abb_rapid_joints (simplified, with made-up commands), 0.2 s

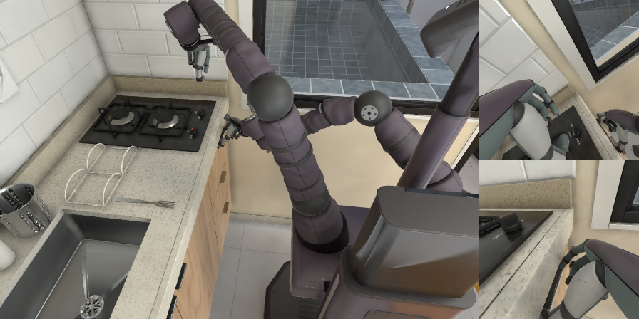R joints -60 67 8 83 -100 31 160, 414 530 196, 0 64 -77, 100 0 0, 48, tips 15 -3 139, 15 85 138, 6 35 80, -9 32 71, -22 32 63. L joints 14 -8 -15 78 2 69 -37, 397 567 480, 0 0 -100, -100 0 0, 20, tips 15 -16 122, 15 -68 123, 7 -35 80, -9 -32 70, -22 -32 63. Torso joints 380. Camera -511 302 983, 71 12 -69, 14 -99 -2
T_ROB_R: MoveAbsJ [-60.2,66.6,7.6,83.4,-100.5,30.7,160.0], v10, fine, tool0;
T_ROB_R: g_MoveTo 48.1;
T_ROB_R: Set_thumb [15.4,-3.2,138.9];
T_ROB_R: Set_index [15.1,84.6,138.3];
T_ROB_R: Set_middle [6.1,35.0,79.9];
T_ROB_R: Set_ring [-8.9,32.0,70.6];
T_ROB_R: Set_little [-22.2,31.8,63.0];
T_ROB_L: MoveAbsJ [14.1,-8.3,-15.3,77.8,1.6,69.0,-36.8], v10, fine, tool0;
T_ROB_L: g_MoveTo 19.8;
T_ROB_L: Set_thumb [15.0,-16.4,121.6];
T_ROB_L: Set_index [15.2,-67.7,122.5];
T_ROB_L: Set_middle [6.6,-34.8,79.5];
T_ROB_L: Set_ring [-8.8,-32.4,70.2];
T_ROB_L: Set_little [-22.4,-31.5,62.7];
Set_torso [379.8];

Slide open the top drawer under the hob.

T_ROB_R: MoveAbsJ [-60.3,66.9,7.5,83.0,-100.7,30.7,160.3], v30, fine, tool0;
T_ROB_R: g_MoveTo 29.6;
T_ROB_R: Set_thumb [15.4,5.8,130.9];
T_ROB_R: Set_index [15.1,80.6,135.3];
T_ROB_R: Set_middle [6.9,35.0,79.9];
T_ROB_R: Set_ring [-8.8,32.0,70.7];
T_ROB_R: Set_little [-22.2,31.8,63.1];
T_ROB_L: MoveAbsJ [14.3,-9.0,-15.6,78.7,1.7,68.8,-37.4], v20, fine, tool0;
T_ROB_L: g_MoveTo 13.5;
T_ROB_L: Set_thumb [15.0,-20.4,121.6];
T_ROB_L: Set_index [15.2,-62.7,122.5];
T_ROB_L: Set_middle [6.6,-34.9,78.9];
T_ROB_L: Set_ring [-8.8,-32.3,70.3];
T_ROB_L: Set_little [-22.4,-32.1,62.8];
